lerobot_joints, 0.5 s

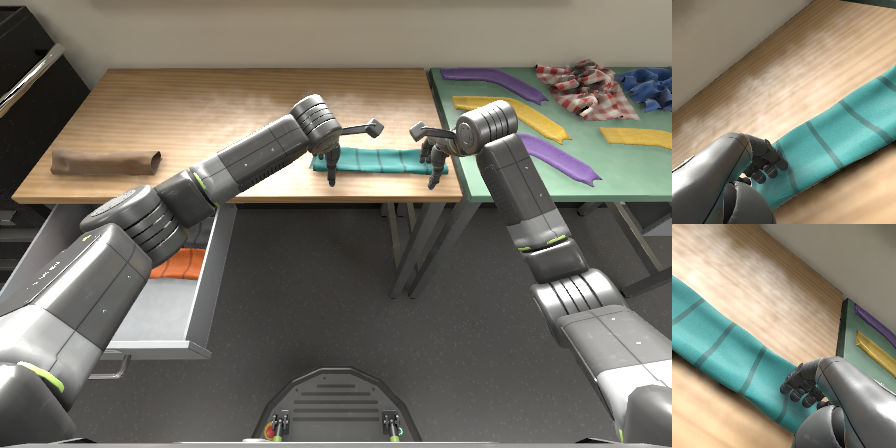R joints 44 24 -26 87 26 -81 23, 600 -219 802, -6 5 -100, 100 0 -6, 70, tips 15 4 124, 21 89 125, 4 89 125, -13 90 122, -27 88 110. L joints 67 11 -67 73 32 -75 58, 610 8 802, -5 -6 -100, -100 0 5, 70, tips 15 -4 124, 21 -89 125, 4 -89 125, -13 -90 122, -27 -88 110. Torso joints 247. Base. Head 0 52. Camera 108 -1 1323, 55 0 -84, 0 -100 0
{"right_j1.pos": 43.7, "right_j2.pos": 23.8, "right_j3.pos": -25.5, "right_j4.pos": 86.5, "right_j5.pos": 26.2, "right_j6.pos": -80.6, "right_j7.pos": 23.5, "right_grip.pos": 73, "right_thumb_x.pos": 15.2, "right_thumb_y.pos": 4.1, "right_thumb_z.pos": 124.4, "right_index_x.pos": 21.2, "right_index_y.pos": 89.4, "right_index_z.pos": 125.3, "right_middle_x.pos": 4.2, "right_middle_y.pos": 89.4, "right_middle_z.pos": 125.2, "right_ring_x.pos": -13.0, "right_ring_y.pos": 89.9, "right_ring_z.pos": 121.8, "right_little_x.pos": -26.6, "right_little_y.pos": 87.7, "right_little_z.pos": 109.5, "left_j1.pos": 66.7, "left_j2.pos": 11.5, "left_j3.pos": -67.2, "left_j4.pos": 73.3, "left_j5.pos": 32.2, "left_j6.pos": -74.6, "left_j7.pos": 57.9, "left_grip.pos": 73, "left_thumb_x.pos": 14.7, "left_thumb_y.pos": -4.1, "left_thumb_z.pos": 124.3, "left_index_x.pos": 21.2, "left_index_y.pos": -89.3, "left_index_z.pos": 125.4, "left_middle_x.pos": 3.7, "left_middle_y.pos": -89.4, "left_middle_z.pos": 125.4, "left_ring_x.pos": -12.8, "left_ring_y.pos": -90.0, "left_ring_z.pos": 121.7, "left_little_x.pos": -26.9, "left_little_y.pos": -87.9, "left_little_z.pos": 109.5, "t1.pos": 247.1, "forward.pos": 0.0, "left.pos": 0.0, "turn_left.pos": 0.0, "pan.pos": 0.0, "tilt.pos": 51.9}

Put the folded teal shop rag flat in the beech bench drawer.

{"right_j1.pos": 42.9, "right_j2.pos": 24.0, "right_j3.pos": -25.5, "right_j4.pos": 87.0, "right_j5.pos": 26.0, "right_j6.pos": -80.2, "right_j7.pos": 23.6, "right_grip.pos": 73, "right_thumb_x.pos": 15.3, "right_thumb_y.pos": 4.1, "right_thumb_z.pos": 124.4, "right_index_x.pos": 21.2, "right_index_y.pos": 89.6, "right_index_z.pos": 125.3, "right_middle_x.pos": 4.2, "right_middle_y.pos": 89.6, "right_middle_z.pos": 125.3, "right_ring_x.pos": -12.9, "right_ring_y.pos": 90.0, "right_ring_z.pos": 121.8, "right_little_x.pos": -27.1, "right_little_y.pos": 90.7, "right_little_z.pos": 108.5, "left_j1.pos": 66.2, "left_j2.pos": 11.7, "left_j3.pos": -67.4, "left_j4.pos": 74.0, "left_j5.pos": 31.8, "left_j6.pos": -74.6, "left_j7.pos": 58.3, "left_grip.pos": 73, "left_thumb_x.pos": 14.8, "left_thumb_y.pos": -4.0, "left_thumb_z.pos": 124.3, "left_index_x.pos": 21.1, "left_index_y.pos": -89.4, "left_index_z.pos": 125.4, "left_middle_x.pos": 3.7, "left_middle_y.pos": -89.5, "left_middle_z.pos": 125.4, "left_ring_x.pos": -12.8, "left_ring_y.pos": -90.1, "left_ring_z.pos": 121.7, "left_little_x.pos": -27.7, "left_little_y.pos": -90.8, "left_little_z.pos": 108.5, "t1.pos": 247.1, "forward.pos": 0.0, "left.pos": -0.1, "turn_left.pos": 0.0, "pan.pos": -0.1, "tilt.pos": 51.9}
